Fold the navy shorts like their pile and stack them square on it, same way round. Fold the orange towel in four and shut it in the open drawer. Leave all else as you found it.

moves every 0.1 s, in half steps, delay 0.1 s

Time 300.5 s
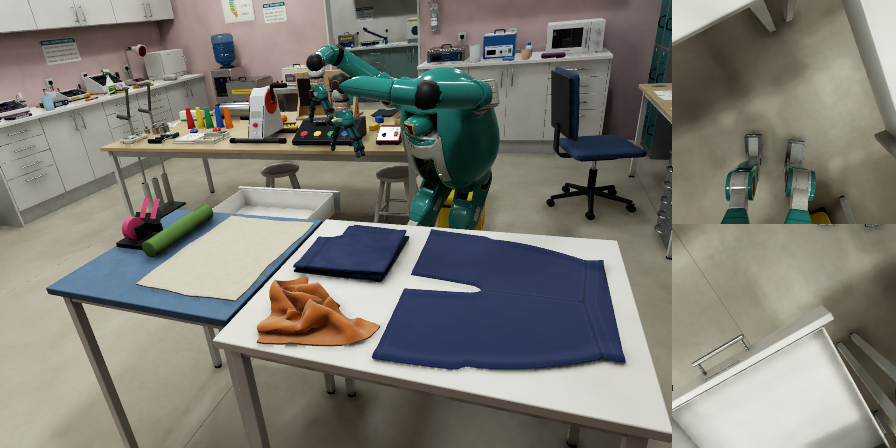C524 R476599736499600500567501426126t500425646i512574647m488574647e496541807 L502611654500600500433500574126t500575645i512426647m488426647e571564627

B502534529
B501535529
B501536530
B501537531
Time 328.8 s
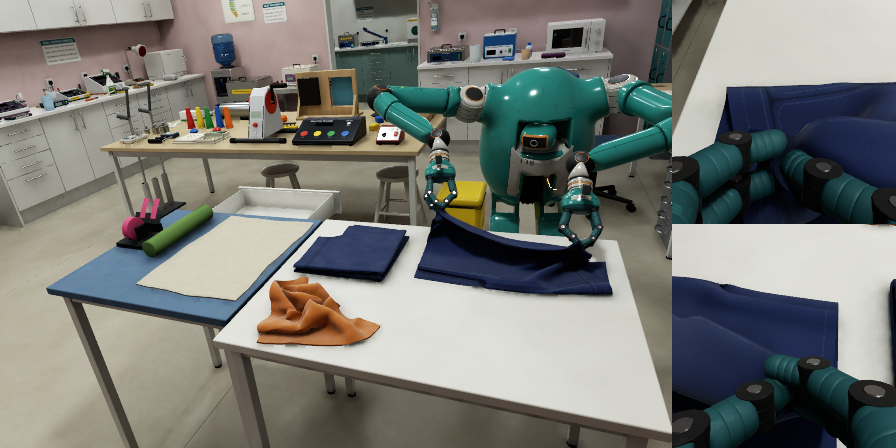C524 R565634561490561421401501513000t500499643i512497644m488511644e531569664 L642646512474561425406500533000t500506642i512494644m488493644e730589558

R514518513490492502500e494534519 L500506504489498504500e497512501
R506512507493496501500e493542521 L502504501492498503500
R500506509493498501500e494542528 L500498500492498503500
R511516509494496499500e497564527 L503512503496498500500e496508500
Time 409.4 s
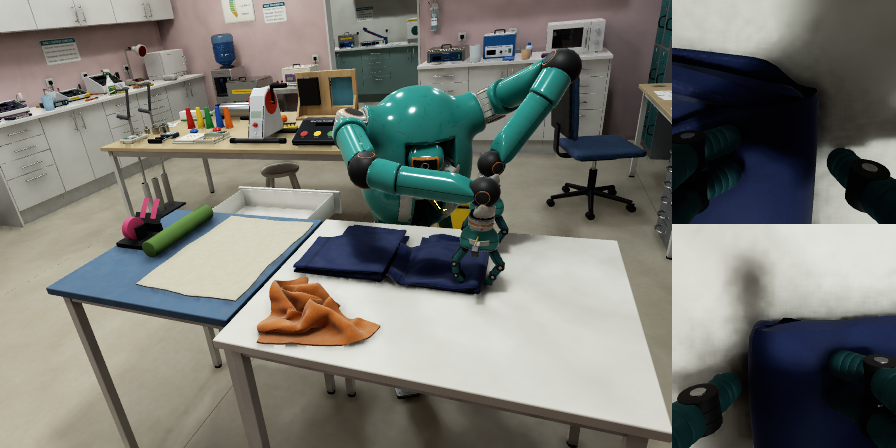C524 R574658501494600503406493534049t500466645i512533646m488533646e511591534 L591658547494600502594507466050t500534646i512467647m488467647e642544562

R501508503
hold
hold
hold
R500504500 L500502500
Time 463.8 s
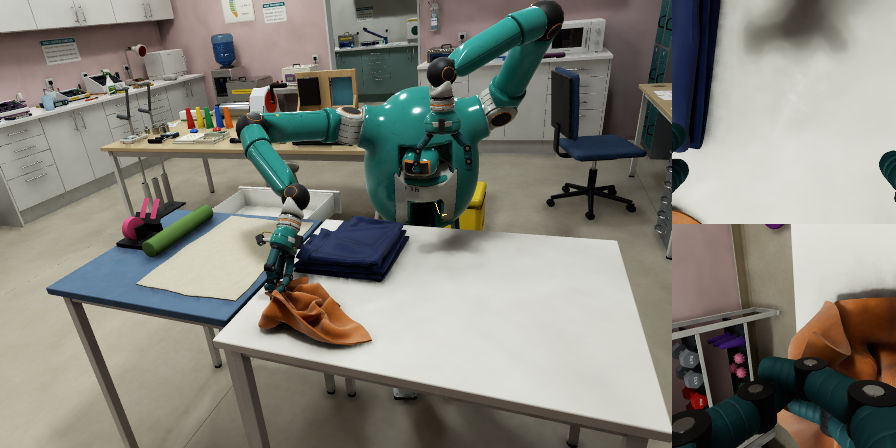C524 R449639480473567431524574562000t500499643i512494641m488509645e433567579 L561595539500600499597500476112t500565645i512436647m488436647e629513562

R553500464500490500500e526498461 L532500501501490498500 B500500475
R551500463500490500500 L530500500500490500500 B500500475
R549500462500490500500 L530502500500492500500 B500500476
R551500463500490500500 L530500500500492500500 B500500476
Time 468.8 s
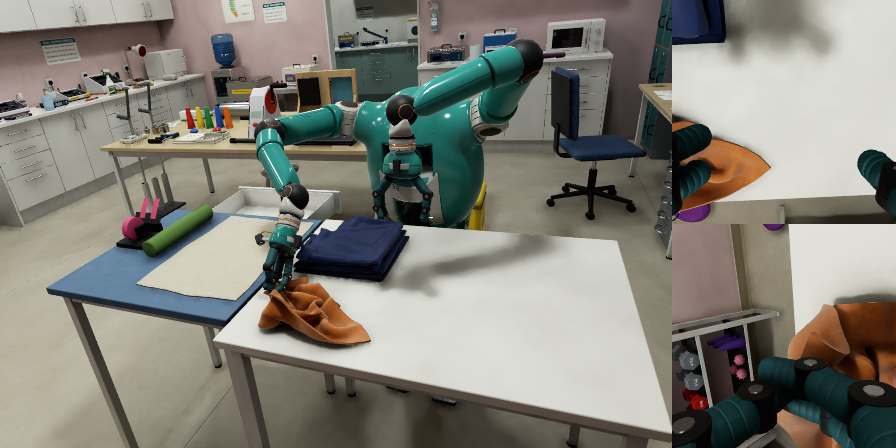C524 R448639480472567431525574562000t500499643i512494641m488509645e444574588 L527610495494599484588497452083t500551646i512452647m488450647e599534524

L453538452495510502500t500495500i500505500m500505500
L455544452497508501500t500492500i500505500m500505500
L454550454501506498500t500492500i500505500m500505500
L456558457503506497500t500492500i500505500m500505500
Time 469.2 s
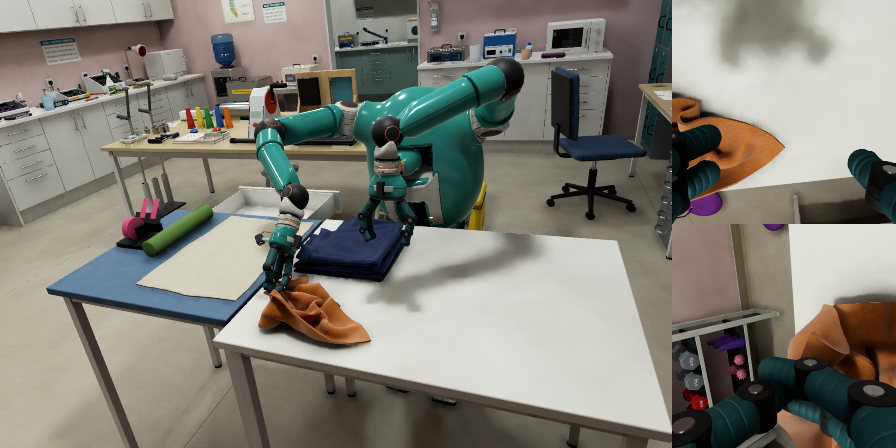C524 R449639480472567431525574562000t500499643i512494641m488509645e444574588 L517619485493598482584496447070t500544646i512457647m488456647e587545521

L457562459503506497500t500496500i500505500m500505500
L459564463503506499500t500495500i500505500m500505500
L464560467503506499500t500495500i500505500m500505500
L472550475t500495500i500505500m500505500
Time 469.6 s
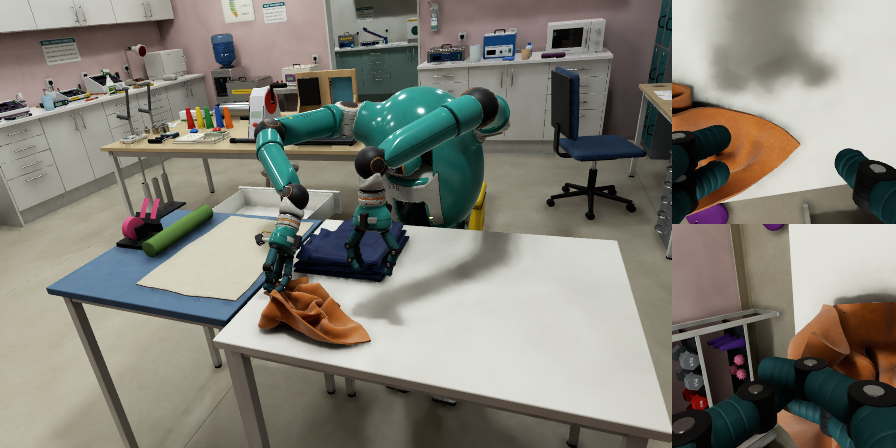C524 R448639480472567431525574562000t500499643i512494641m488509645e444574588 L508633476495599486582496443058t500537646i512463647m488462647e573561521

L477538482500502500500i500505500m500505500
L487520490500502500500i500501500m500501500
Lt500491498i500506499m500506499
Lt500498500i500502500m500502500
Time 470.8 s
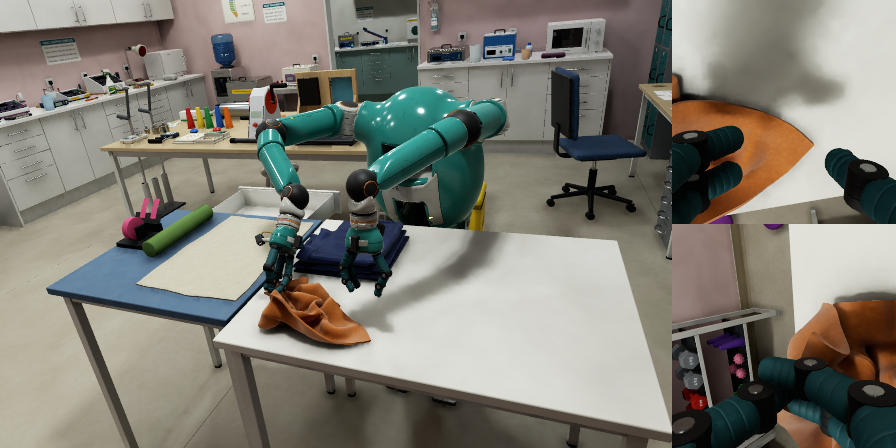C524 R449639480472567431525574563000t500499643i512494641m488509645e445575588 L504640473495599487581497441047t500533645i512469646m488468646e569565519

R536500472500494500500 L540500487500492500500 B500500482
R541500472500492500500 L543500486500492500500 B500500481
R544500469500490500500 L544500484500492500500 B500500480
R545500467498492499500e532502472 L547500483500492500500e535480489 B501501479
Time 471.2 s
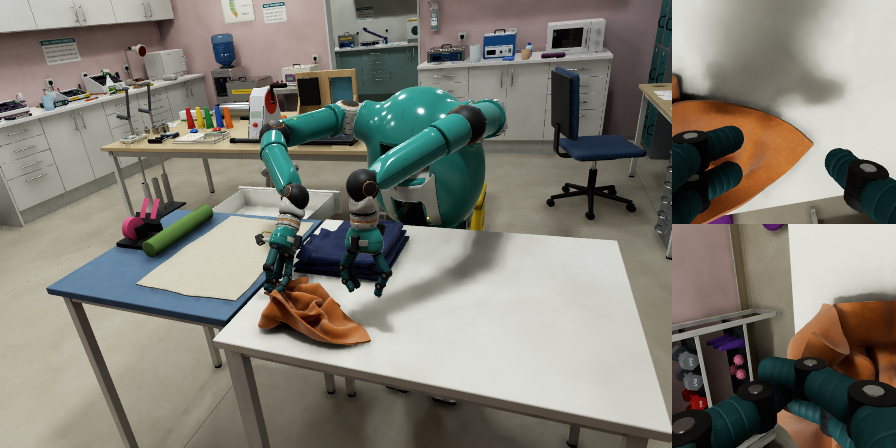C524 R449639480472567432525574563000t500499643i512494641m488509645e448576590 L504640473495599487581496441047t500533645i512469646m488468646e570562516

R547500466498492499500 L549500482500492500500 B501501478
R547500466500490500500 L549500482500490500500 B500500478
R545502467500490500500 L550502485501490498500 B500500478
R542498468500492500500 L548498486500492500500 B500500478
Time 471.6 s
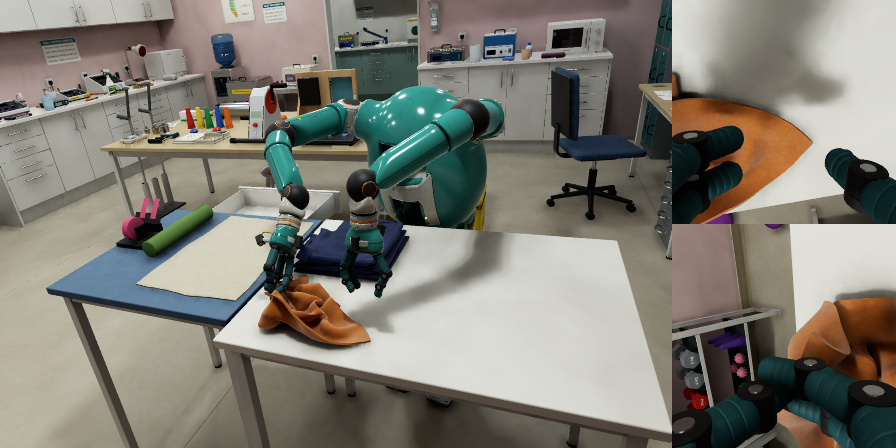C524 R449639480473567431525574563000t500499643i512494641m488509645e451577590 L504640472495599487581496441047t500533645i512469646m488468646e571559513

R541498470500492500500 L544500484500492500500 B500500480
R541500472500492500500 L541502485500492500500 B500500482
R533500475500494500500 L535498489500494500500 B500500484
R529500478499496502500 L531498489500496500500 B500500486
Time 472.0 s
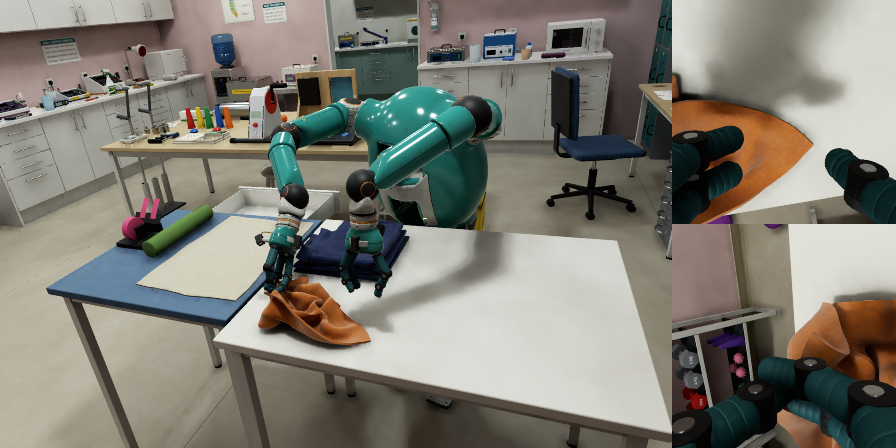C524 R449639480473568431525574563000t500499643i512494641m488509645e456579592 L504640473495599487581496441047t500533645i512469646m488468646e571556510

R525500482499496502500 L524500491500496500500 B500500488
R519500486500496500500 L518502493500496500500 B500500491
R510500491 L513500495 B500500494
R503498497
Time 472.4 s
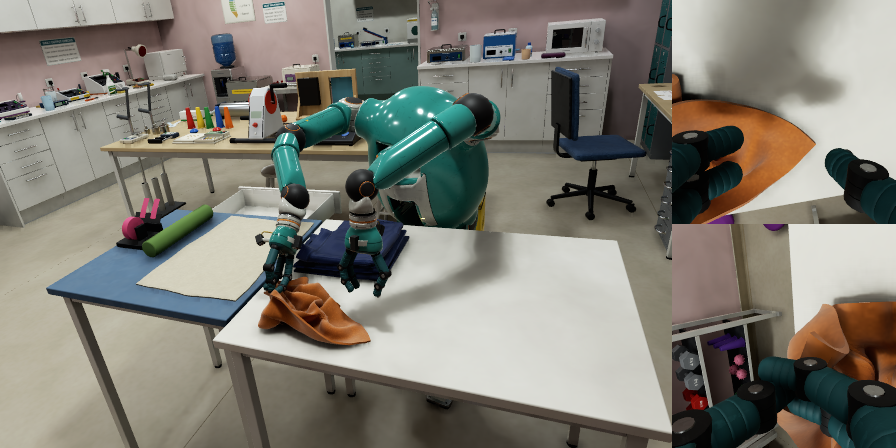C524 R449639480472567432525574563000t500499643i512494641m488509645e458580593 L504640473495599487581496441047t500533645i512469646m488468646e572555508

hold
hold
hold
R500500500 L492504492502504501500t500499500m500501500
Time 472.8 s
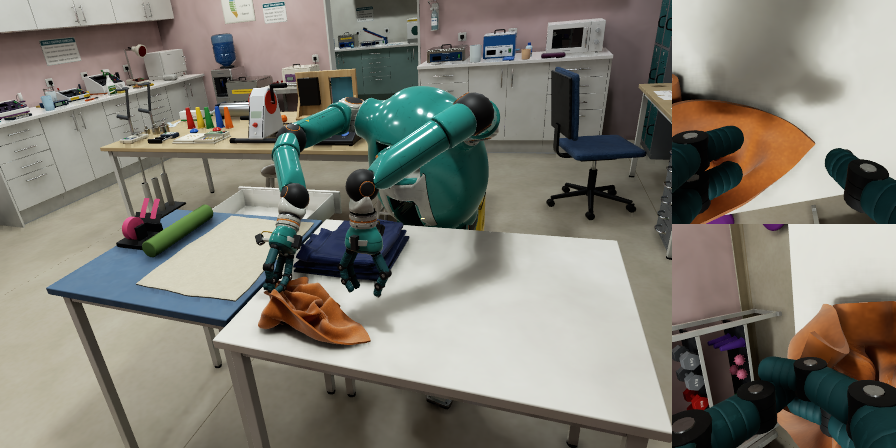C524 R449639481472567432525574562000t500499643i512494641m488509645e458580593 L504640473495599487581496441047t500533645i512469646m488468646e572555508

L486510483502510501500t500500501m500501500
L482518477504514502500t500495499i500504499m500504499
L477524473504518502500t500497500i500503500m500503500
L477530473503520503500t500494499i500505500m500504500
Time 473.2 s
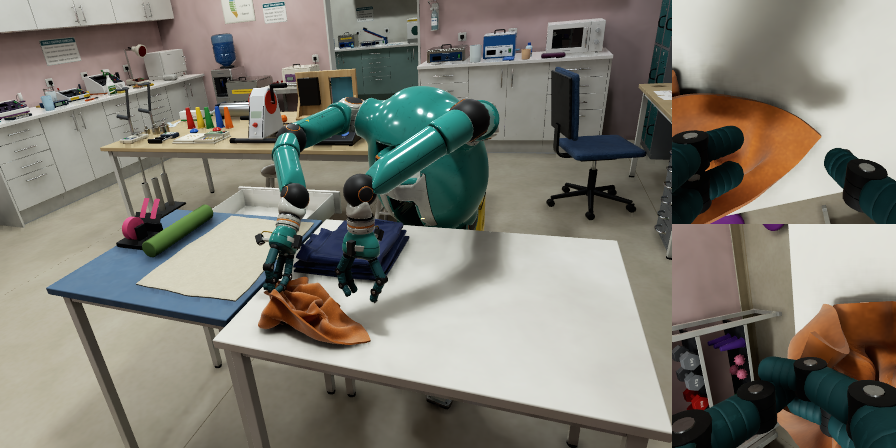C524 R449639481472567432525574562000t500499643i512494641m488509645e458580593 L501643469493599489575498434043t500530645i512470646m488470646e567562508

L480536476505520504500t500486496i500510498m500510498
L485538480503514503500t500497500i500502500m500502500
L488538486t500504501i500498501m500499501
L493532491500502500500
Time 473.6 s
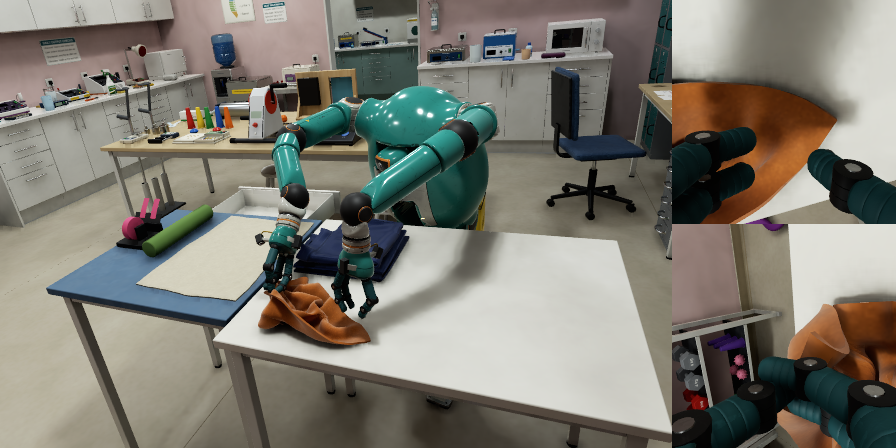C524 R449639481472567432525574562000t500499643i512494641m488509645e458580593 L497651464490599493567502426029t500522644i512476646m488476646e562572509

L496524494
L497514497
hold
hold
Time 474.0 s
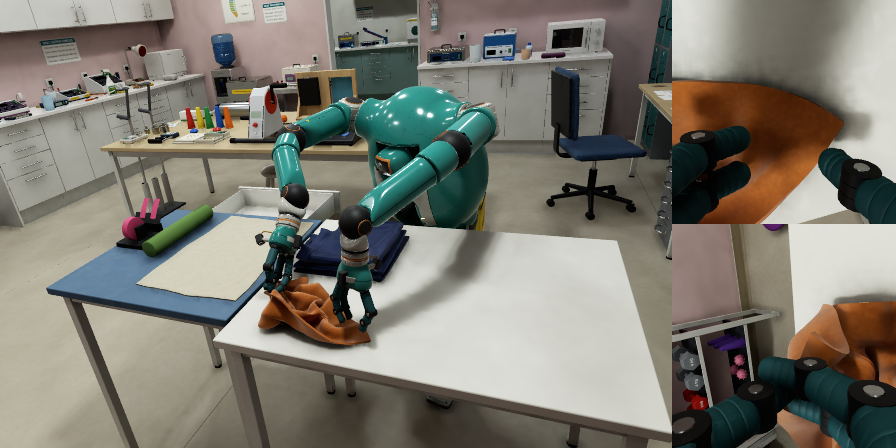C524 R449639481472567432525574562000t500499643i512494641m488509645e458580593 L496655463490599494566502425039t500529645i512472647m488473647e560576509

hold
L500504500
L500508500501500498500
L500512500503500497500
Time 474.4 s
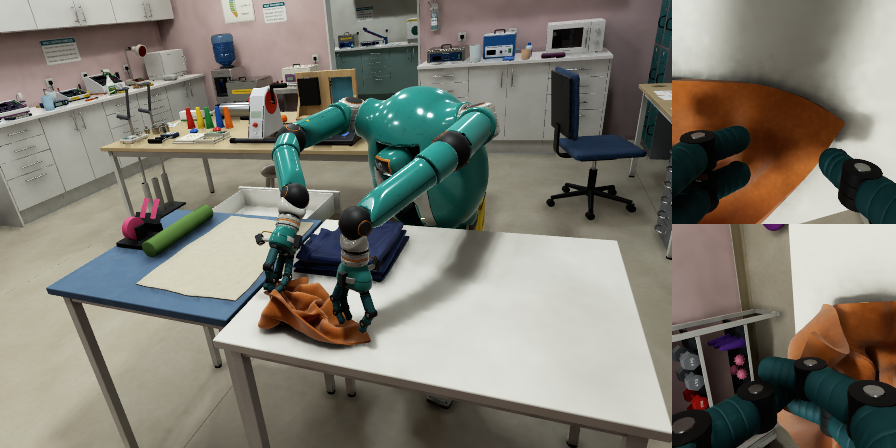C524 R449639481472567432525574562000t500499643i512494641m488509645e458580593 L496656463490599494566502425039t500529645i512472647m488473647e559576510

L499514502504500495500
L500514500502500494500
L497514501502500494500
L500514500503500497500
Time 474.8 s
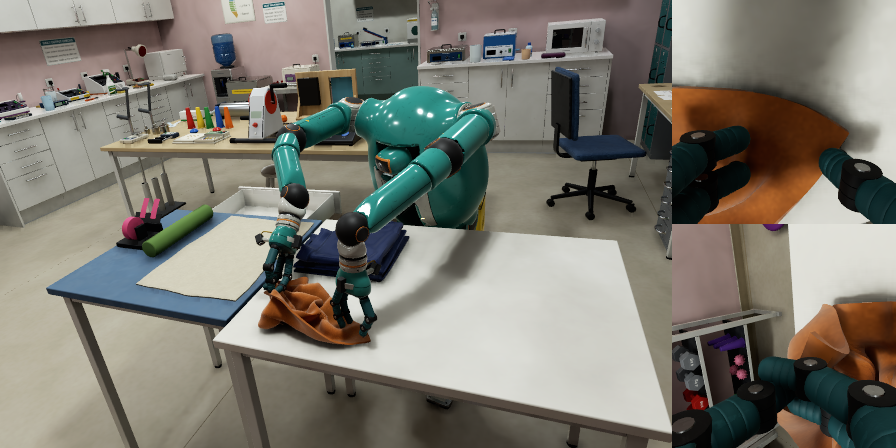C524 R449639481472567432525574562000t500499643i512494641m488509645e458580593 L496658463494600496566501425039t500529645i512472647m488473647e556580511

L499510502503500499500
L500504500
hold
hold
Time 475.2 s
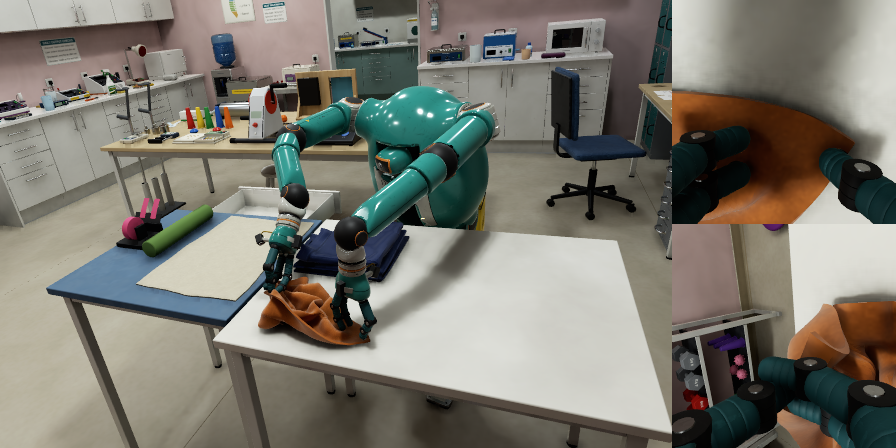C524 R449639481472567432525574562000t500499643i512494641m488509645e458580593 L496660463494600498566502425039t500529645i512472647m488473647e553583513

hold
L500502500
L500504500
L500506500
L500506500
L498506499
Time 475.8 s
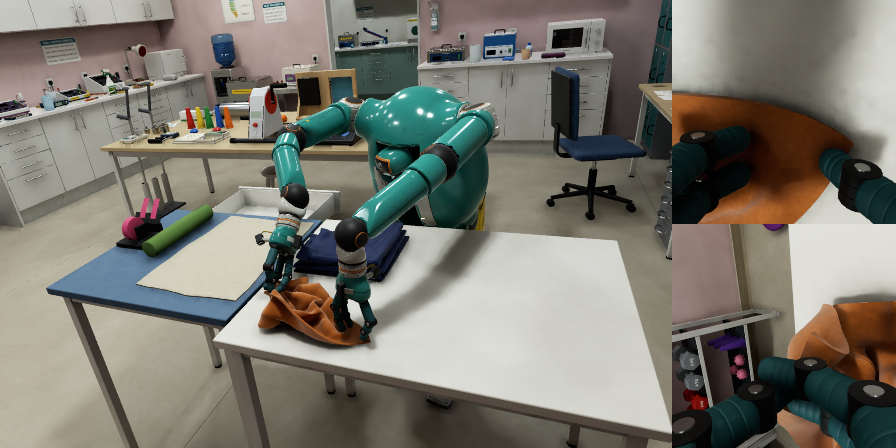C524 R449639481472567432525574562000t500499643i512494641m488509645e458580593 L496661463494600498567502425039t500529645i512472647m488473647e553584513

L498508499
hold
Li500499500m500499500
Lt500495500i500505500m500506500
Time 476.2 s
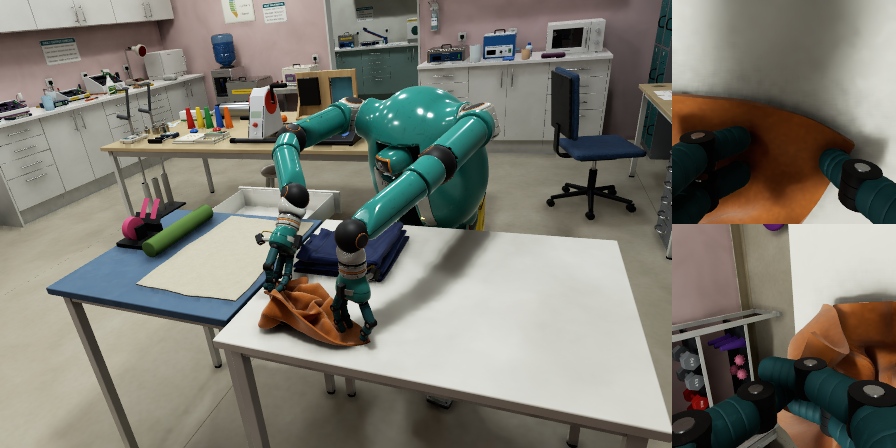C524 R449639481472567432525574562000t500499643i512494641m488509645e458580593 L496662463494600498567502425039t500529645i512473647m488473647e552585514

L499506502
L498506504
L498506504t500496500i500505500m500506500
Lt500496500i500505500m500506500
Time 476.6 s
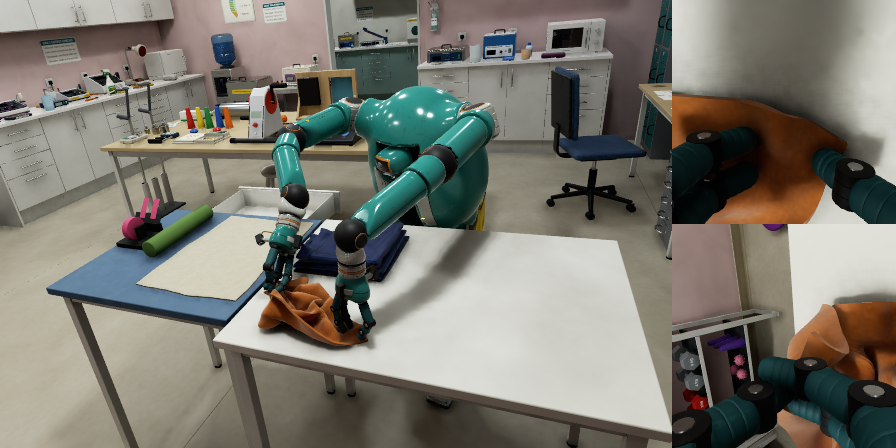C524 R449639481472567432525574562000t500499643i512494641m488509645e458580593 L495662464494600498567502425030t500524645i512477646m488478647e553584513

L499508502t500496500m500506500
L497506503t500496500i500504500m500506499
Lt500496500i500504500m500506499
L498508504t500496501i500504501m500505500
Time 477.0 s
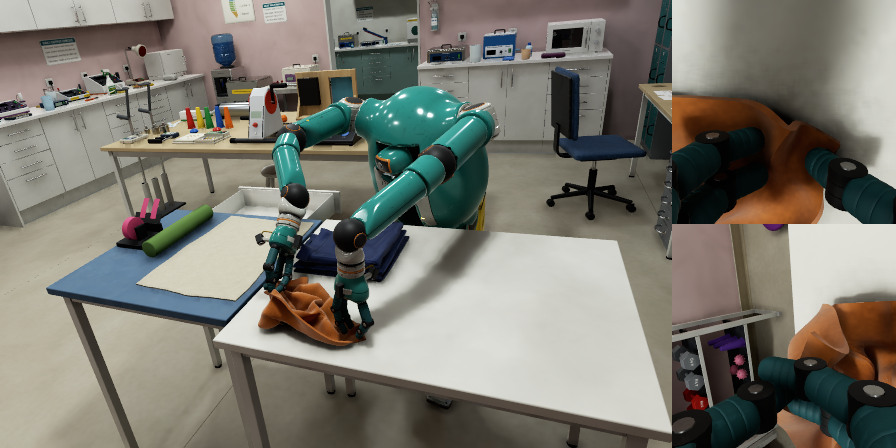C524 R449639481472567432525574562000t500499643i512494641m488509645e458580593 L495662464494600497567502425019t500520645i512482646m488485646e552585514

L498506504t500496500i500504500m500504500
L498506504t500496500i500504500m500504500
L498508504501500498500t500495500i500505500m500505500
L498508504t500495500m500505500
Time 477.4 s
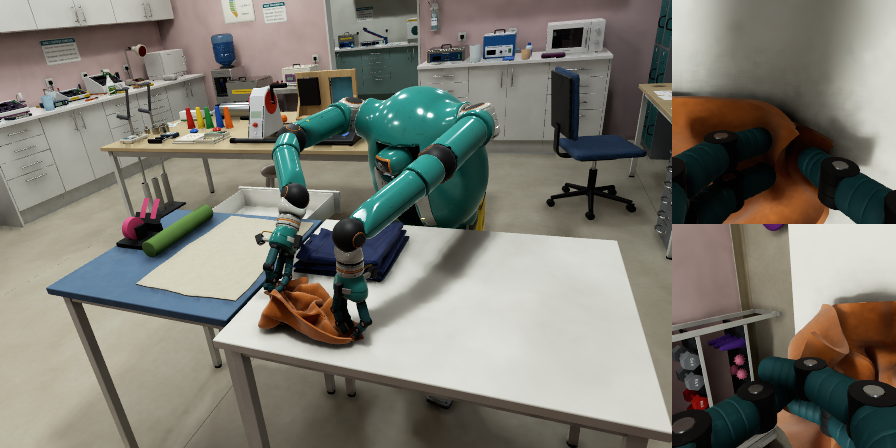C524 R449639481472567432525574562000t500499643i512494641m488509645e458580593 L494662465495600497567502425011t500516645i512486646m488489647e552584514

L498508504t500495500i500504501m500505500
L498508504t500495500i500504501m500506500
L498508504t500494500i500505500m500506500
Lt500494500i500505500m500506500
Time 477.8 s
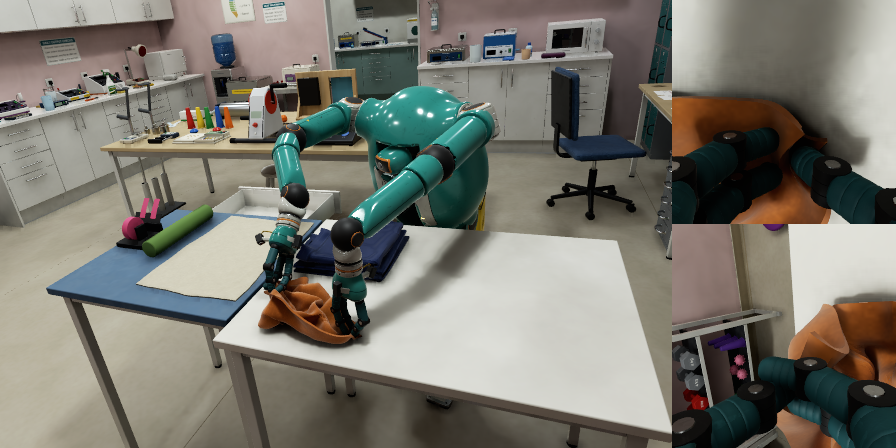C524 R449639481472567432525574562000t500499643i512494641m488509645e458580593 L494661465495600498567502425004t500513646i512490647m488493648e551584514

L499508502t500499499i500506500m500507499
Li500506500m500503499
Li500507499m500503498
L503508499i500507499
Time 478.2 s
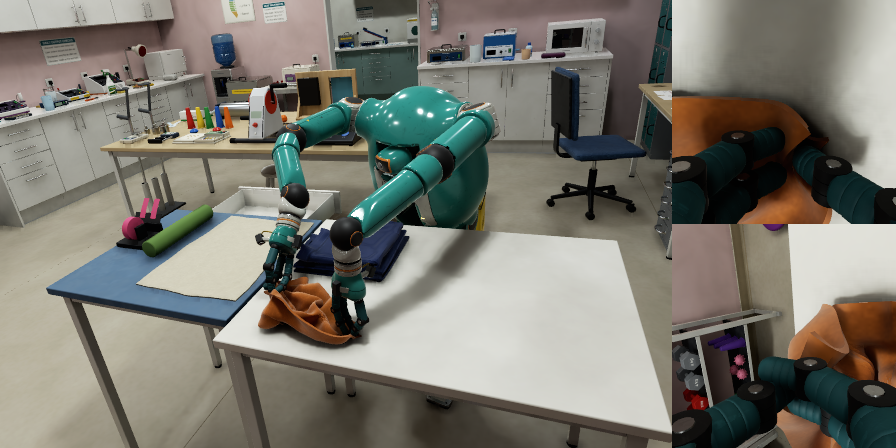C524 R449639481472567432525574562000t500499643i512494641m488509645e458580593 L493661466495600498567502425003t500515647i512494648m488495648e551584514

Lt500484494i500510495m500513495
L503506499t500472485i500519489m500522488
Lt500464477i500525484m500529483
L502506501
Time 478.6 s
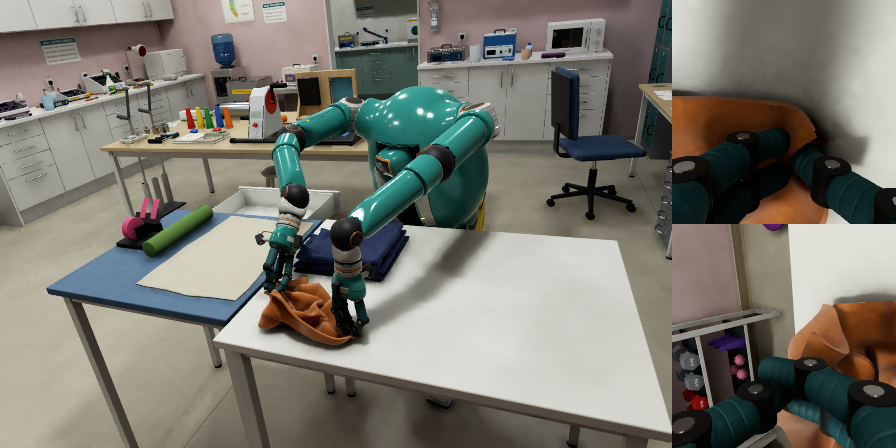C524 R449639481472567432525574562000t500499643i512494641m488509645e458580593 L494661465495600498567502425000t500512646i512496646m488497647e551584514

Lt500466478
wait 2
R499496502 L502492501496506500500
R500490504 L504476502492510499500
R501482507 L504458502489516500500t500468479m500524485
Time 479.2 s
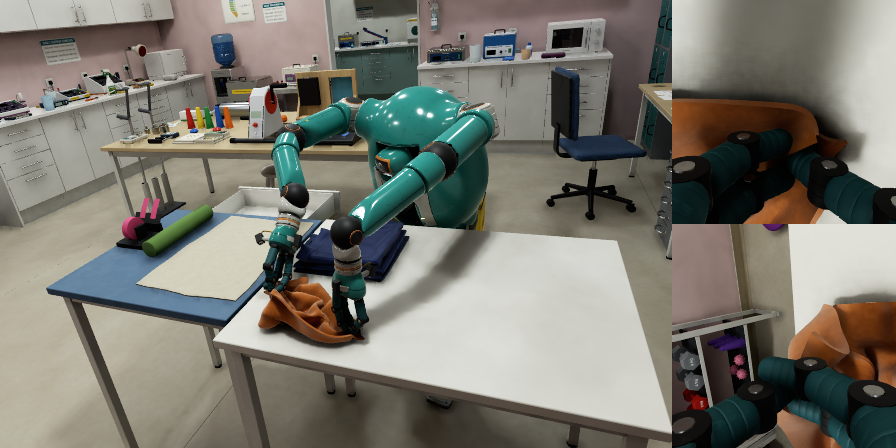C524 R449638481472567432525574562000t500499643i512494641m488509645e457579593 L494659465495600495564499423000t500509644i512496646m488508642e554580512

R500478509 L501446503485520500500t500470480m500514490
R500474511500498500500 L503438503482522501500
R499470513 L505436504482524501500
R500468515 L506434502480524500500
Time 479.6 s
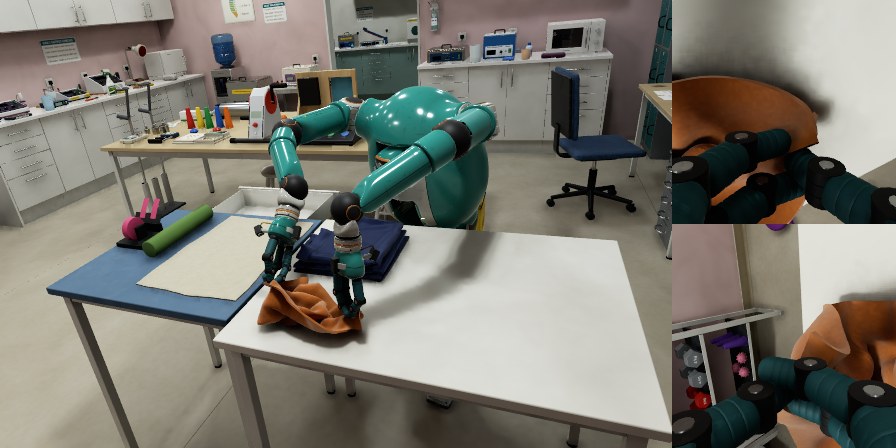C524 R448632483472567431524574562000t500499643i512494641m488509645e454575596 L494646466493598483550489414000t500509644i512496646m488508642e562566509

R500466515 L503436503480526500500
R499464517498502499500 L502438505482528501500
R498462519 L502440505484530502500
R500460520497504501500 L502442505481530503500
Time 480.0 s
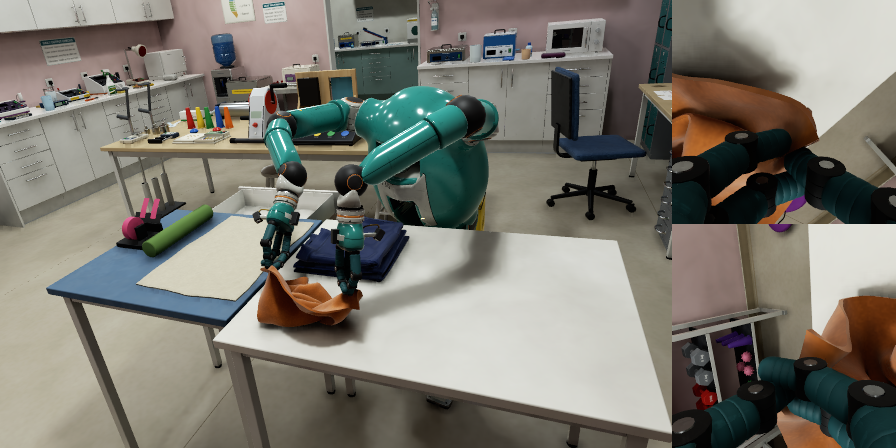C524 R448624487472566431525575561000t500499643i512494641m488509645e451570600 L495632466487595471531476408000t500509644i512496646m488508642e569554509

R501458522497504501500 L502444505481530503500
R499456523499504502500 L504446506483530504500
R499456523499506502500 L504446506483532504500
R500456524497506501500e491464520 L504446506481532503500e539464506
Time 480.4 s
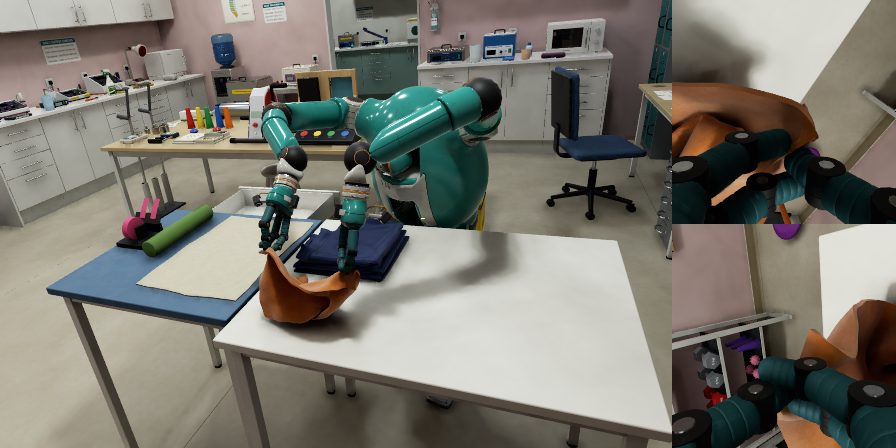C524 R448614492468565431526576559000t500499643i512494641m488509645e448563604 L495619467476590462510464407000t500509644i512496646m488508642e578546510

R499452523497504501500 L504446506481530505500
R498450525497504501500 L504444506481530505500
R500450524498504499500 L505444504481530503500
R501448522499504502500 L505444504483530504500
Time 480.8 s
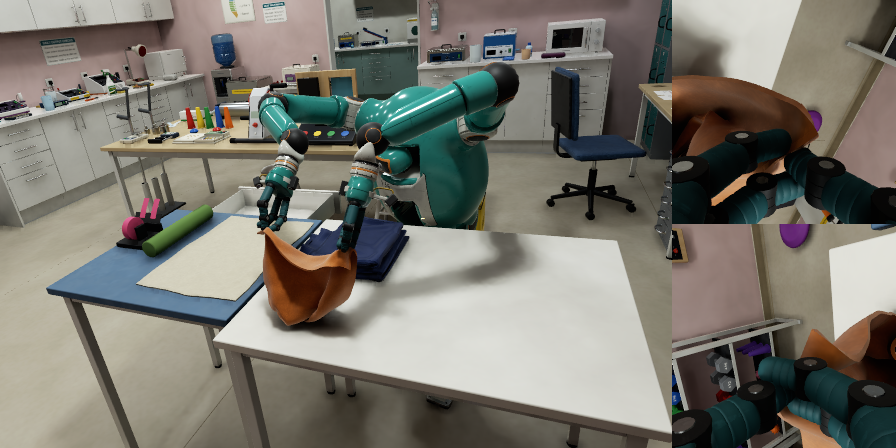C524 R448604497466563430528578556000t500499643i512494641m488509645e446558608 L496608468466584457492452413000t500509644i512496646m488508642e585541511

R502448520499506502500 L504444506483530504500
R505448518497506501500 L504442506481528503500
R504448517497504501500 L504442506481524503500
R504444517497504503500e504466517 L504440506480520502500e533482510
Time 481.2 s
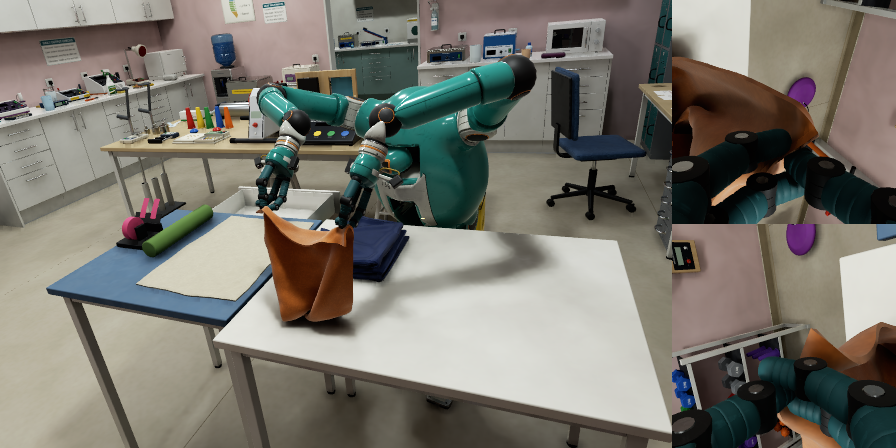C524 R448591502462561430529579554000t500499643i512494641m488509645e445550613 L496594470453576454474439425000t500509644i512496646m488508642e596538512

R505444518494504504500e505466518 L502438505479516504500e528480512
R504442515494504504500 L502436505481516505500e524484510
R504442515497504503500 L504438506480516502500
R505438513497504503500 L504436506480514502500
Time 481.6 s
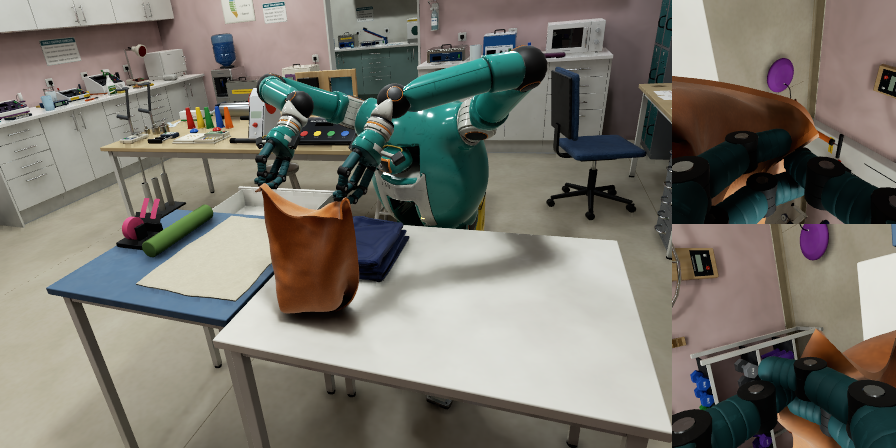C524 R449578505459557429529582550000t500499643i512494641m488509645e446543617 L497580471446567450467427440000t500509644i512496646m488508642e602534514

R505436513494504504500 L502432505479514504500
R505438513494504504500 L504434506479516504500
R505438513494504504500 L505434504481516505500
R504438511495504502500e512470512 L503436503481514503500e519488511
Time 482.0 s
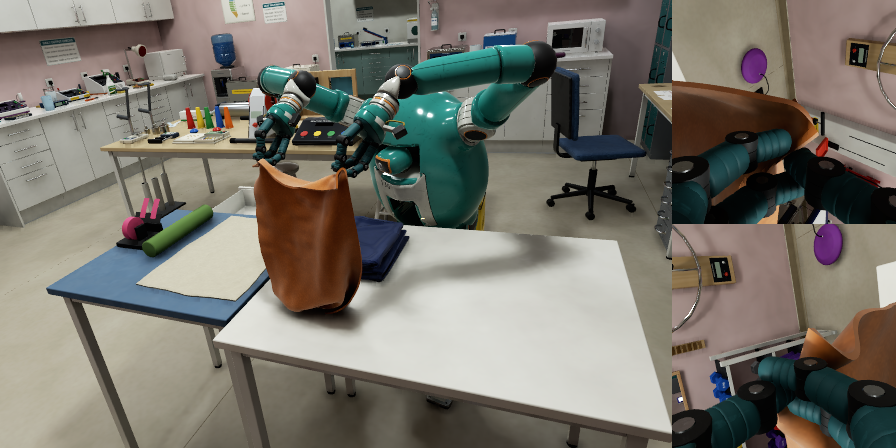C524 R450564508455553428528585545000t500499643i512494641m488509645e447538619 L497565472438557447463418456000t500509644i512496646m488508642e608533516

R502442510497504503500 L503442503481512503500
R502452510497502503500 L503454503486510503500
R502468505497502501500 L501468503490508502500
R501484503 L500482500
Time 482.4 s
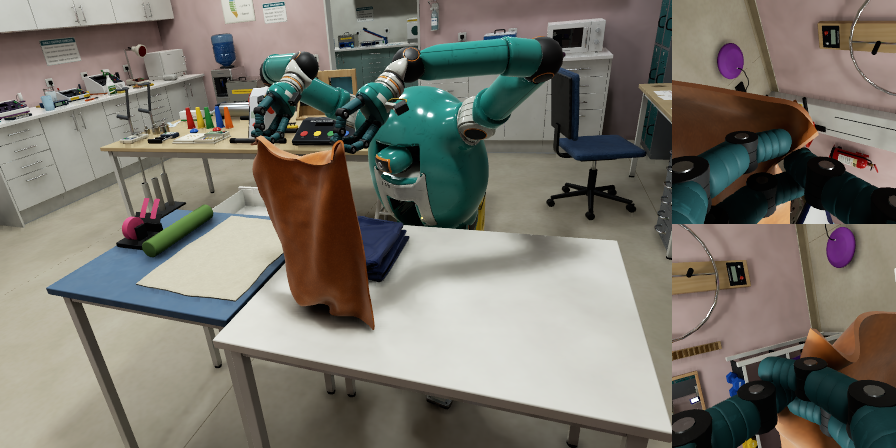C524 R451554510453551428528586542000t500500643i512494641m488509645e450533621 L498554473433550446461414468000t500509644i512496646m488508642e611531518

L500494500
R500500500
hold
hold
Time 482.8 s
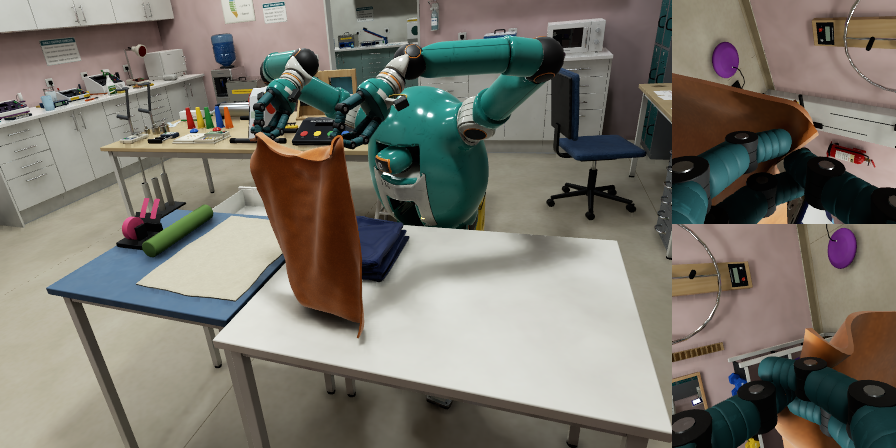C524 R451553510453550428528586542000t500500643i512494641m488509645e450533621 L498553473432550446461413469000t500509644i512496646m488508642e611531518

hold
R500500500
hold
hold
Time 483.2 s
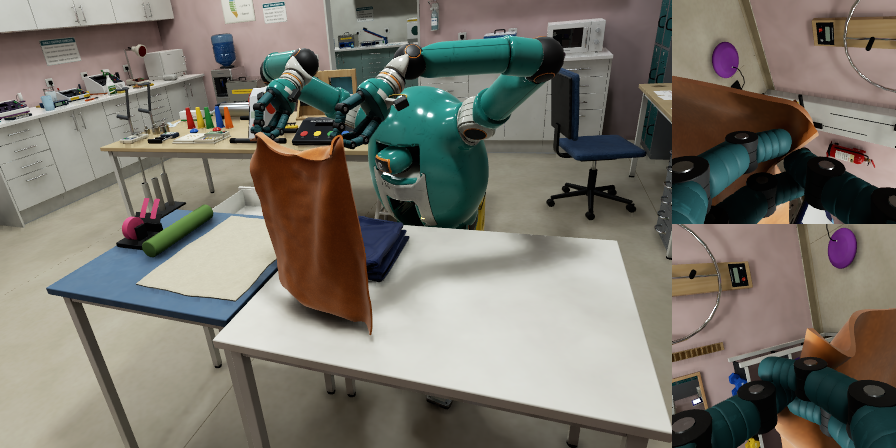C524 R451553510453550428528586542000t500500643i512495641m488509645e450533621 L498553473432550446461413469000t500509644i512496646m488508642e611531518

hold
hold
hold
hold
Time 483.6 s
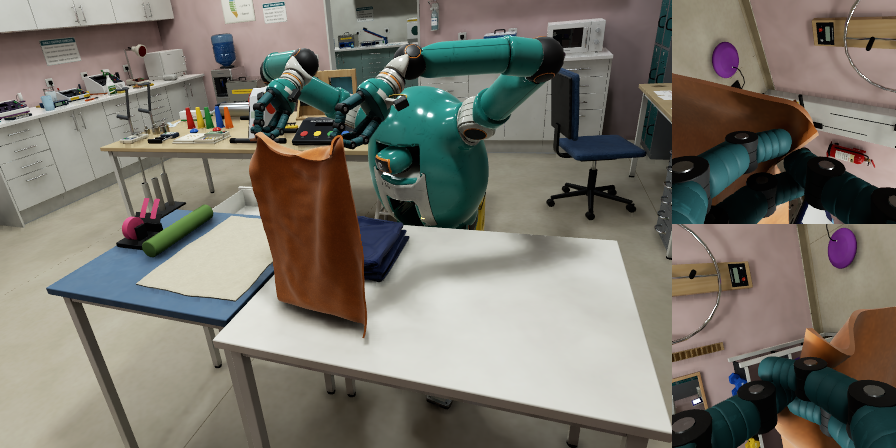C524 R451553510453550428528586542000t500500643i512494641m488509645e450533621 L498553473432550446461413469000t500509644i512496646m488508642e611531518

hold
hold
hold
hold
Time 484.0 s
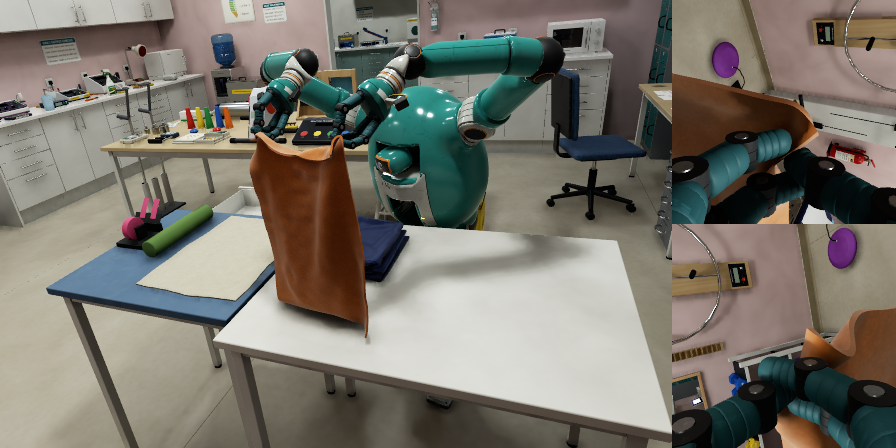C524 R451553510453550428528586542000t500500643i512494641m488509645e450533621 L498553473432550446461413469000t500509644i512496646m488508642e611531518

hold
hold
hold
hold
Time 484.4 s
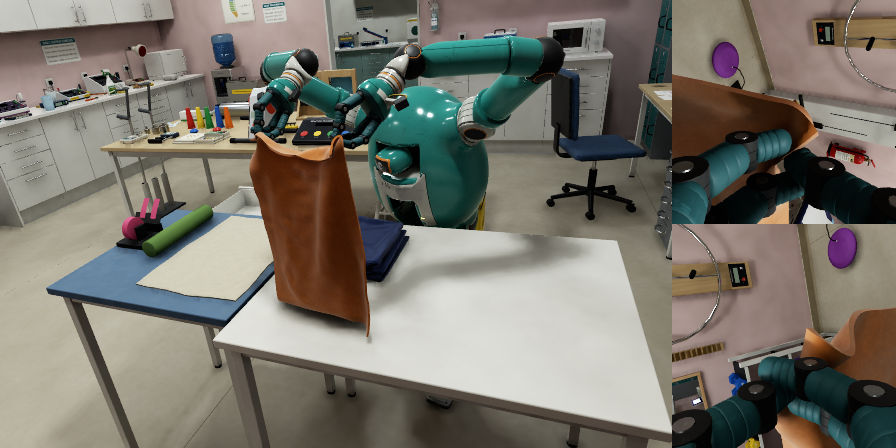C524 R451553510453550428528586542000t500500643i512495641m488509645e450533621 L498553473432550446461413469000t500509644i512496646m488508642e611531518

hold
hold
hold
hold
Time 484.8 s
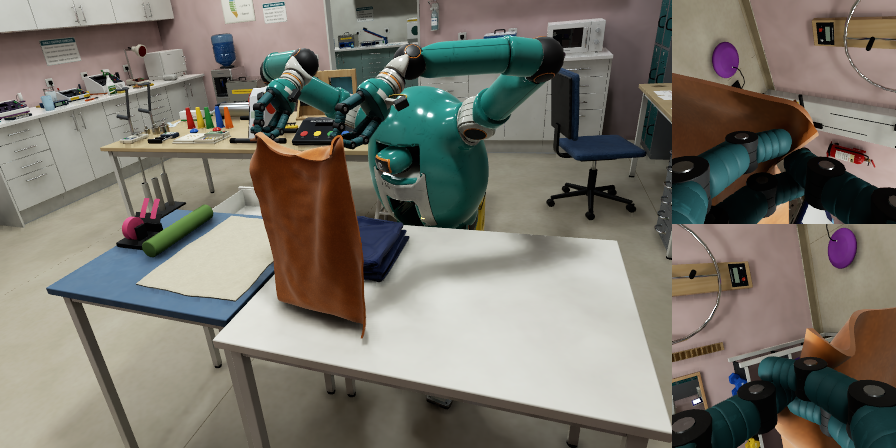C524 R451553510453550428528586542000t500500643i512495641m488509645e450533621 L498553473432550446461413469000t500509644i512496646m488508642e611531518

hold
hold
hold
hold
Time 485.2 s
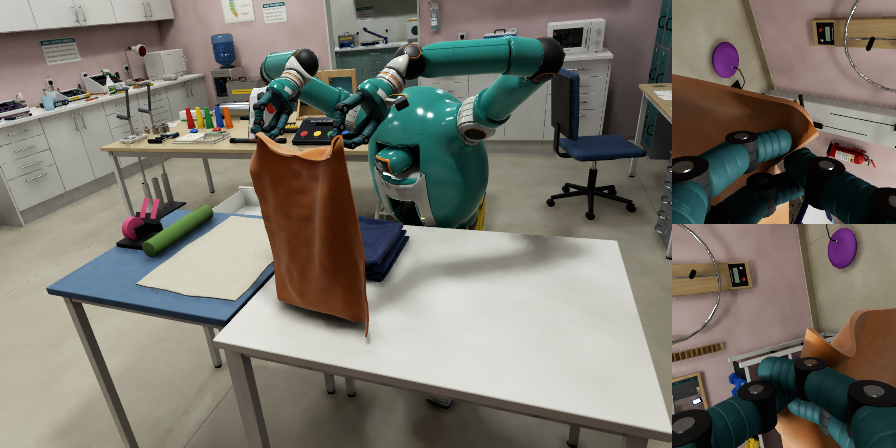C524 R451553510453550428528586542000t500500643i512495641m488509645e450533621 L498553473432550446461413469000t500509644i512496646m488508642e611531518

hold
hold
R500494500 L500494500
R500486500 L501486498
R499478502 L501478498
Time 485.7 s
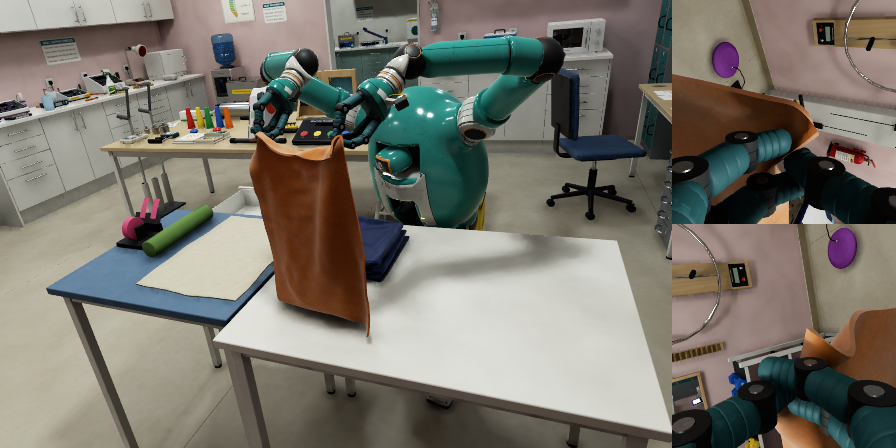C524 R451552510453550428528586542000t500500643i512495641m488509645e450533621 L498553472432550446461413469000t500509644i512496646m488508642e611531518

R497474501 L501474498
R496470500 L501470498
R497470501 L503468497
R497470503499500502500 L503468497e496502498
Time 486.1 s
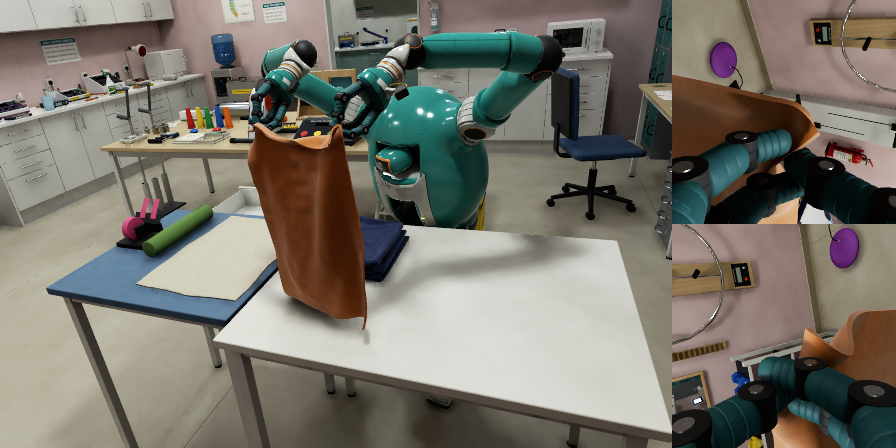C524 R450546510453551428528586542000t500500643i512495641m488509645e451531621 L498547472432550446461413469000t500509644i512496646m488508642e610530518

R499472502 L501472498
R497478501 L502478496
R498484499 L501482498
R500492500 L500492500
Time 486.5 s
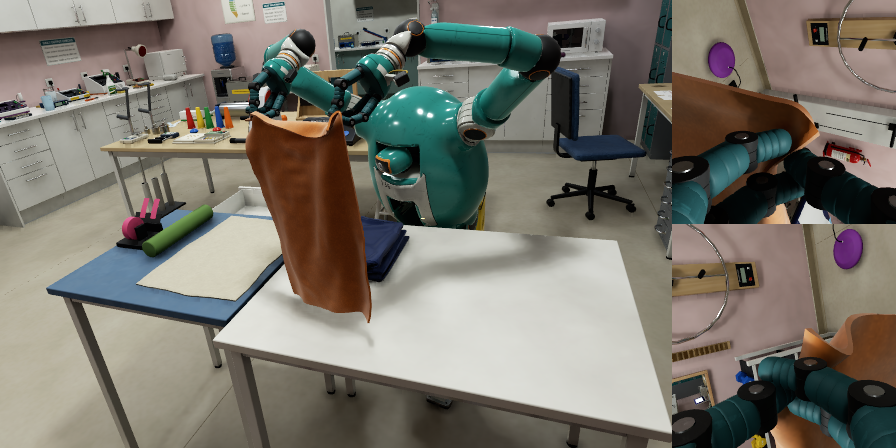C524 R450541511452550428527587542000t500500643i512495641m488509645e452530621 L498541471432550446461413469000t500509644i512496646m488508642e609530518

hold
R500500500
hold
hold
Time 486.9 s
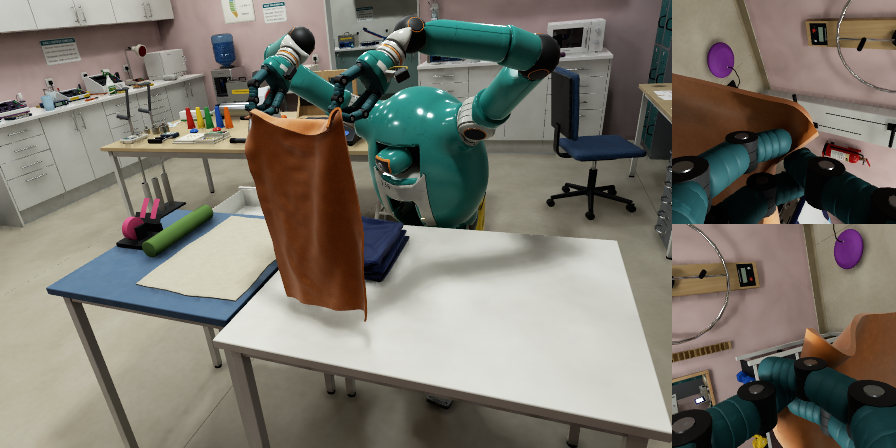C524 R450540511452550428527587542000t500500643i512495641m488509645e453530621 L498540471432550446461413469000t500509644i512496646m488508642e609529518

hold
hold
hold
hold
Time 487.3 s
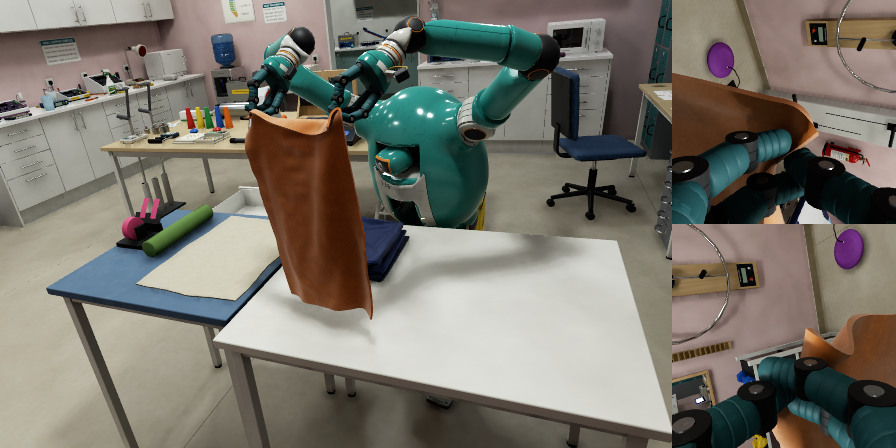C524 R450540511452550428527587542000t500500643i512495641m488509645e453530621 L498540471432550446461413469000t500509644i512496646m488508642e609529518

hold
hold
hold
hold
